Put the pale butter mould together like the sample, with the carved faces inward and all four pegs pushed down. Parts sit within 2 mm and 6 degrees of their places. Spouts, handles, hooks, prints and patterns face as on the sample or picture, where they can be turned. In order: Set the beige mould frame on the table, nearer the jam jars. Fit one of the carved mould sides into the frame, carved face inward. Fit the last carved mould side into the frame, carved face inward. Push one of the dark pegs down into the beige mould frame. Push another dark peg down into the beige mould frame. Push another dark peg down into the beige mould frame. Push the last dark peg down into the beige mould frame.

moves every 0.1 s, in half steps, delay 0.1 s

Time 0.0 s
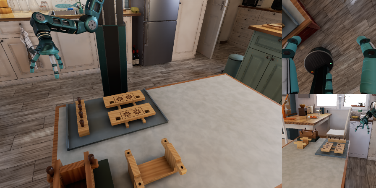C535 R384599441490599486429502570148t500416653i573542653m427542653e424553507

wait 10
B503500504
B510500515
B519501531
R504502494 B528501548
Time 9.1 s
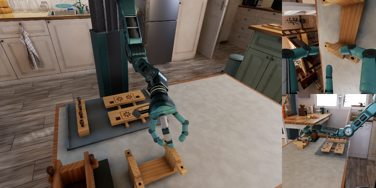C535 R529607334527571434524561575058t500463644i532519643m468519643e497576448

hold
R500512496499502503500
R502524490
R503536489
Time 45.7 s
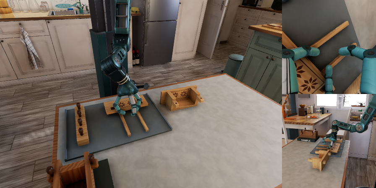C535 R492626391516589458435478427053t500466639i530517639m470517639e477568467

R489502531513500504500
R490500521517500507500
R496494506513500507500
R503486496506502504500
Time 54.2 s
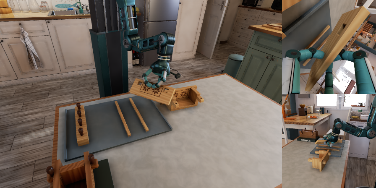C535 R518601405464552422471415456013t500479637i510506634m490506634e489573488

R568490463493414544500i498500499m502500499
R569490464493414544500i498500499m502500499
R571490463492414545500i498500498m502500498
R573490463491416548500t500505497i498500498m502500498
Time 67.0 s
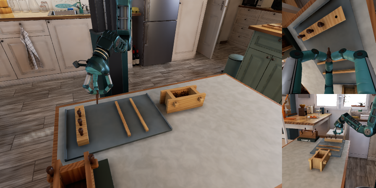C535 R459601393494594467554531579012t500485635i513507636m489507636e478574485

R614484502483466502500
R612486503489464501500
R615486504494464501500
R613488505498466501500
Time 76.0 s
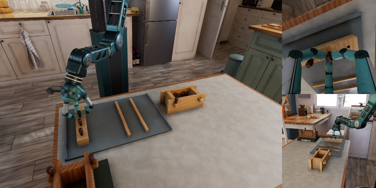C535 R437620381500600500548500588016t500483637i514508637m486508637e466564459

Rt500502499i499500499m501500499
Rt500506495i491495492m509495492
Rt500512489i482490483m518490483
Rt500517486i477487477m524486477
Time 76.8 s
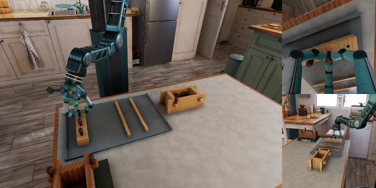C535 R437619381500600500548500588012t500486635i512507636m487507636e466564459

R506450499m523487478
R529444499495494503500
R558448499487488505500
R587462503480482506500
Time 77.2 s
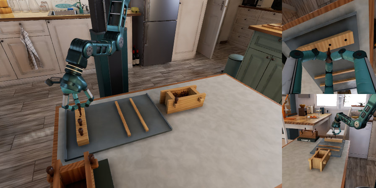C535 R440609381499600497546503589012t500486635i512507636m488507636e467564459

R604472505475480504500
R610480509475478504500
R610484509477476503500
R610486509478476500500
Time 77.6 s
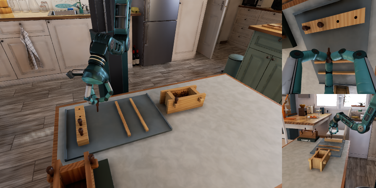C535 R461603381497598480532520593012t500486635i512507636m488507636e475570470

R609486511479474499500
R610486513484474499500
R610486513486474498500
R609488516490474498500
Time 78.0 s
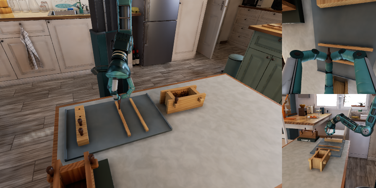C535 R484600383502594467515533593012t500486635i512507636m488507636e481573481

R608490517493472499500
R609490516495472498500
R610490518499472498500
R609490520503474501500
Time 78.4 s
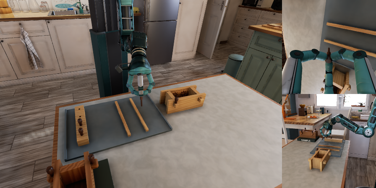C535 R507598387509592463497538593012t500486635i512507636m488507636e483573484

R609492520504474503500
R608494521506474504500
R608492523511474503500
R609492527512474505500
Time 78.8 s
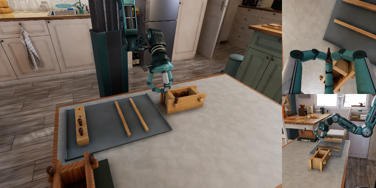C535 R529596391513594468479534592012t500486635i512507636m488507636e488572481

R608494530513474507500
R606496536515474508500
R605494538516474510500
R602496542518474513500
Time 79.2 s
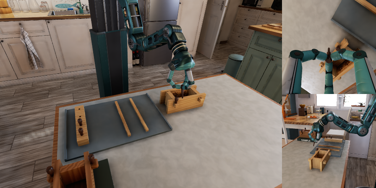C535 R552595399512597480461523589012t500486635i512507636m488507636e498569474

R601498543518474513500
R594502544520476512500
R584506540518478513500
R562516533514482511500t500515489i477488477m524488478
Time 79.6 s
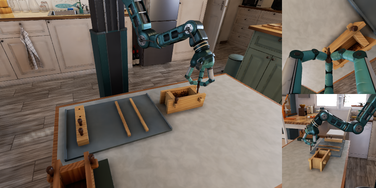C535 R571595408504600494444507582012t500486635i512507636m488507636e511562468

R541526524508488507500
R520528512505494504500i476488477m524488478
R506520504
R500512500
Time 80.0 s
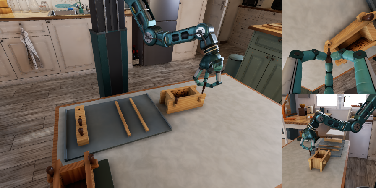C535 R579600412499600500437499578012t500486635i512507636m488507636e519558467

Ri476488477m524488478
Ri476488477m524488478
Ri476488477m524488478
R498502501i476488477m524488478
R498510501501500497500i476488477m524488478
R496520502503500496500i476488476m524488477
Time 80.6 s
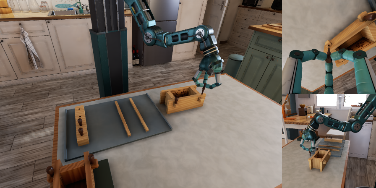C535 R579601412499600500437500578012t500486635i512507636m488507636e518558467

R497524499i476488476m524488477
R500524500i476488476m524488477
R500520500i476488476m524488477
R500518500i476488476m524488477
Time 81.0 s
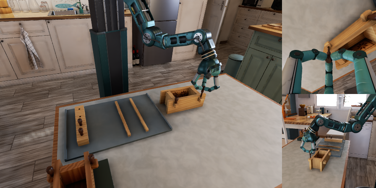C535 R579606412501600501437500578012t500486635i512507636m488507636e517559467

R501520497504500500500i476488476m524488477
R500526496508500503500i476488477m524488478
R500530496508500503500i476488477m524488478
R501532497506500504500i476488477m524488478
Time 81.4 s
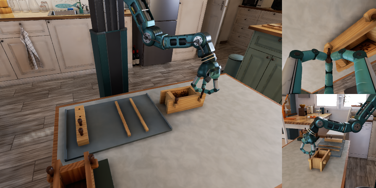C535 R579608412501600503437498578012t500486635i512507636m487507636e518558466

R498538501i476488477m524488478
R497538504i476488477m524488478
R496536506500500500500i476488477m524488478
R495534507497500499500t500514490i476488477m524488478
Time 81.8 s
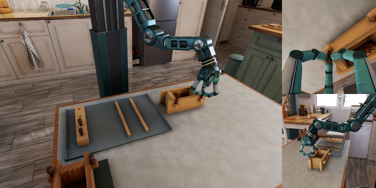C535 R579612411500600505437496578012t500486635i512507636m487507636e519557465

R495534507i476488477m524488478
R495530507498500501500i476488477m524488478
Rt500516488i477487479m523487479
R495526507499500503500
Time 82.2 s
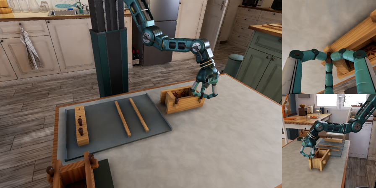C535 R579614411502600503437499578012t500486635i512507635m487507635e517559466

R496516506
R496506506
R497502504501500502500
R499498503498500501500
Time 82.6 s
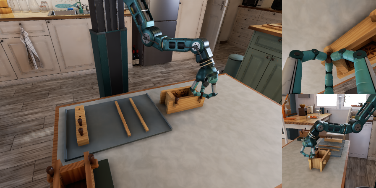C535 R579614412501600502437500578012t500486635i512507636m487507636e517559467

R499502503
R499506503
hold
hold
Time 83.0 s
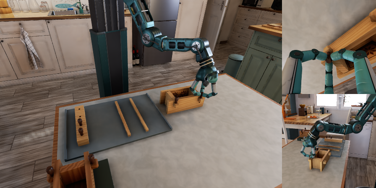C535 R579614412501600501437500578012t500486635i512507636m487507636e516560468

R500502500t500512491i482490484m518489484
R500496500t500504497i493496495m507496495
R500488500t500499500i500500501m500500501
R497478499t500498500i501501500m499501500
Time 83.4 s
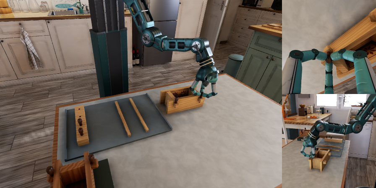C535 R579614412501600501437500578012t500485635i512507636m487507636e516560468

R492462497498502496500t500498500i502501500m498501500
R480452492495506494500t500498499i502501499m498501499
R452458482488512490500t500493500i507504500m494503500
R424470470484518486500t500492501i509505500m492504500
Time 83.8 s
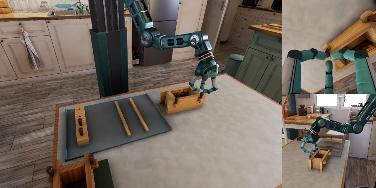C535 R576606411504600498440504580017t500483635i514508636m485508636e515561468

R402482463479522481500
R391490459477524481500
R390496460476526483500
R390500460477528485500
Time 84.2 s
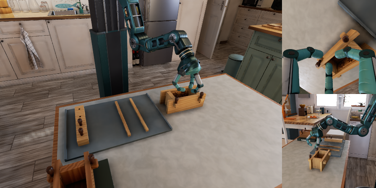C535 R556602403516597482455524586033t500475636i522512636m479512636e500569475

R390502462480528488500
R390504462481528489500
R390506462485528492500
R390506464488528495500
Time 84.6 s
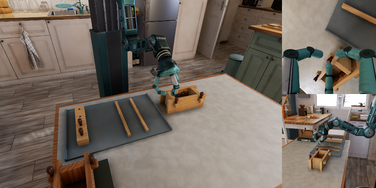C535 R534602394519592465475539589034t500475636i522513636m478513636e488573485

R390506464492528497500
R391506464496530500500
R390508464500530500500
R390508464503530501500
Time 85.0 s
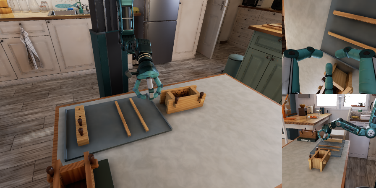C535 R511603387513590458494543590034t500475636i522513636m478513636e483574489

R390508464507530501500
R390508464510530502500
R390510464514530502500
R389510467516528501500
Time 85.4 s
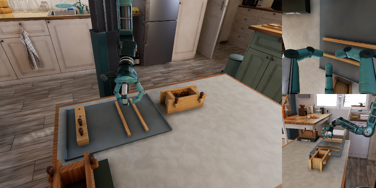C535 R488605379505592461513538591034t500475636i522513636m478513636e481573484

R388510470521528501500
R388512470525528501500
R388512470529528499500
R389514472532526497500
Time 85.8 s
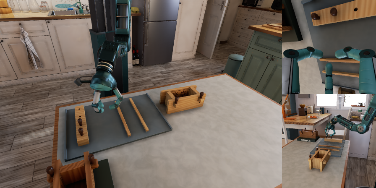C535 R465608373499597475532524592034t500475636i522513636m478513636e478570470

R393518476532524497500
R405522481529520496500
R438536489521514496500
R470548498
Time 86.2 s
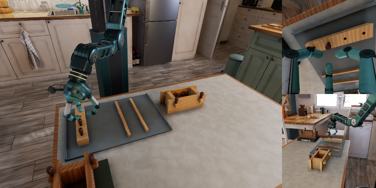C535 R444612369500600497547502588034t500475636i522513636m478513636e469560452

R492544502503502501500
R501528502
R502512499
hold
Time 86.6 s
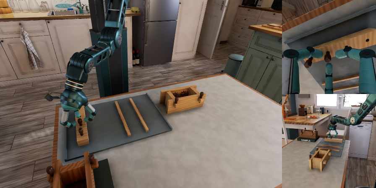C535 R442620369500600500548500588034t500475636i522513636m478513636e466557448

hold
hold
R503498496
R504496494
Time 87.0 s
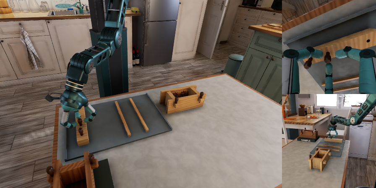C535 R441620369500600500548500588034t500475636i522513636m478513636e467557448

hold
hold
hold
R500500500t500503500i498499500m502499500
Rt500506500i496498500m504498500
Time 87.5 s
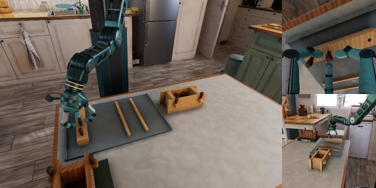C535 R442620368500600500548500588034t500475636i522513636m478513636e467557448

hold
Rt500504500i496498500m504498500
Rt500503500i496498500m504498500
Rt500503500i496498500m504498500
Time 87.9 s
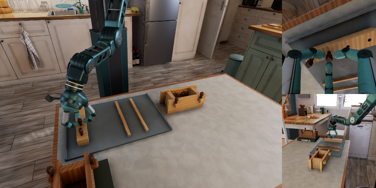C535 R442620368500600500548500588024t500481636i518510636m482510636e467557448

Rt500503500i496498500m504498500
Rt500504500i496498500m504497500
Rt500504500i496498500m504497500
Rt500501500i496497500m502499500
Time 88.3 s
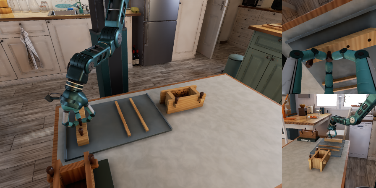C535 R442620368500600500548500588014t500485637i514508637m487508637e467557448

Rt500505495i491495493m509495493
Rt500512490i483490485m517490485
R500500500t500517485i478487477m523487477
R500492500t500516488i478488479m522487479
R500482500
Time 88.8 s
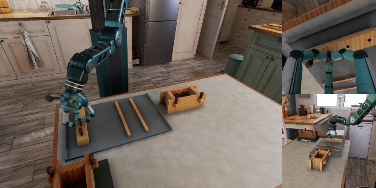C535 R442620368500600500548500588012t500486635i512507636m488507636e467557448

R500464500
R505450502498498501500
R525442510488496504500
R550446519479492506500
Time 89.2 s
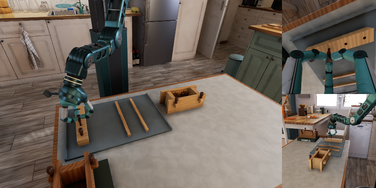C535 R442613368500600499548501588012t500486635i512507636m488507636e467557448

R575458536468486507500
R592468547463482508500
R601476556464480505500
R600476554468478503500
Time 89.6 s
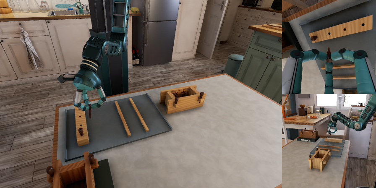C535 R455604374496598479540521589012t500486635i512507636m488507636e474568465

R598480555472478503500
R597482554479476502500
R598484555487476500500
R596484556493474499500
